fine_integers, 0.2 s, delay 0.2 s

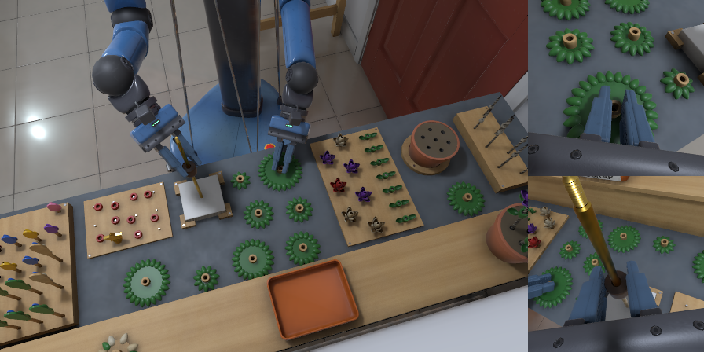R 527 29 185, 49 63 -60, 79 -61 0, 27. L 424 213 22, 78 -14 -61, -18 -98 0, 16. Base. Camera 867 241 883, -43 -7 -90, -12 99 -2
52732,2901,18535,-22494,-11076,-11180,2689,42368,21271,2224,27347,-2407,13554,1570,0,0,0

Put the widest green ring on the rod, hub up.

52649,2861,9849,-22500,-11068,-11200,3,42375,21276,2196,27343,-2408,13554,0,-1,1,-1
